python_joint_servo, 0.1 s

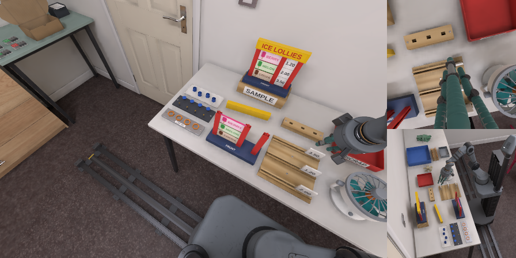R joints 68 -83 10 117 -21 36 -16, 519 -70 118, 39 0 -92, 46 -86 20, 30. Torso joints 649. Base. Camera 0 206 670, 46 29 -84, 54 -84 0
arm.servo_j([1.179, -1.441, 0.180, 2.040, -0.362, 0.628, -0.273])
arm.gripper.move(0.030)
torso.move(0.649)
base.move(0.000, 0.000, 0.000)

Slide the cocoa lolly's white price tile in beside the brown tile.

arm.servo_j([1.228, -1.470, 0.212, 2.017, -0.354, 0.608, -0.290])
